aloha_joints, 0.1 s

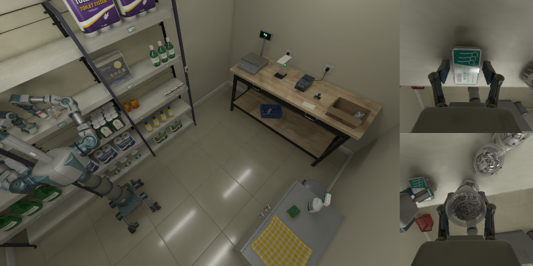R joints 120 13 -92 68 -79 99 -116, 562 -44 1433, 26 -5 -96, -16 -99 1, 49. L joints 105 22 -85 72 92 -98 50, 592 105 1339, 18 -1 -98, -2 -100 0, 71. Torso joints 554. Base. Camera -1050 -458 2365, 46 -34 -82, -68 -73 -8
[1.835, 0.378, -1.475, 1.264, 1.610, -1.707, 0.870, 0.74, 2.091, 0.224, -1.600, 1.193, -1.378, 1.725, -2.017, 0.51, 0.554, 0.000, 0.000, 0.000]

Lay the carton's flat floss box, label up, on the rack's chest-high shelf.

[1.851, 0.373, -1.465, 1.255, 1.618, -1.726, 0.867, 0.74, 2.091, 0.226, -1.600, 1.195, -1.378, 1.724, -2.017, 0.48, 0.554, 0.000, 0.000, 0.000]
